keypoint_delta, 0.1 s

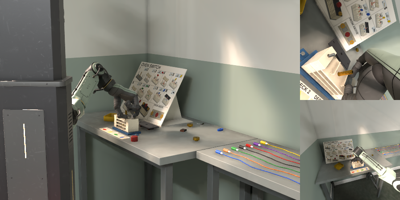R -89 478 2075, 26 90 -36, 85 -4 52, 11, tips 22 34 129, 24 76 131, 8 53 81, -14 50 72. Base. Camera 545, 0 19 98, 100 0 0

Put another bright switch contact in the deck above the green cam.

R499503500504500502496500498t500502499i500497499m500499499r500500499 B500500500
